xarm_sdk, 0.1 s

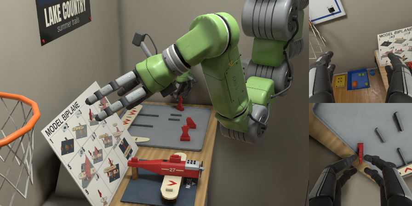R 538 -377 71, 22 -12 -97, 47 88 0, 17, tips 19 -16 147, 18 16 147, -18 17 147, -18 -17 147. L 339 544 410, 78 21 -58, 8 -97 -24, 126, tips 18 74 147, 18 -74 147, -18 -74 147, -18 74 147. Base. Camera -54 1204 715, 38 -85 -37, -91 -40 -2
right.set_servo_cartesian([537.8, -377.1, 71.3, -179.8, 14.7, 152.0])
right.set_gripper_position(112)
right.move_thumb(18.6, -16.5, 146.9)
right.move_index(18.4, 16.2, 146.8)
right.move_middle(-18.4, 16.5, 146.7)
right.move_ring(-18.4, -16.7, 146.6)
left.set_servo_cartesian([338.9, 544.4, 409.8, -158.0, -51.0, -12.6])
left.set_gripper_position(850)
left.move_thumb(18.4, 74.0, 146.6)
left.move_index(18.4, -74.1, 146.5)
left.move_middle(-18.4, -74.1, 146.5)
left.move_ring(-18.4, 74.1, 146.5)
base.move(0.0, 0.0, 0.0)

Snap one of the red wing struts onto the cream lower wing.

right.set_servo_cartesian([540.7, -378.3, 54.0, -179.8, 14.9, 152.0])
right.set_gripper_position(114)
right.move_thumb(18.6, -16.6, 146.9)
right.move_index(18.4, 16.5, 146.9)
right.move_middle(-18.4, 16.9, 147.0)
right.move_ring(-18.4, -16.2, 147.1)
left.set_servo_cartesian([338.6, 544.4, 409.8, -158.0, -51.0, -12.5])
base.move(0.2, 0.1, 0.0)
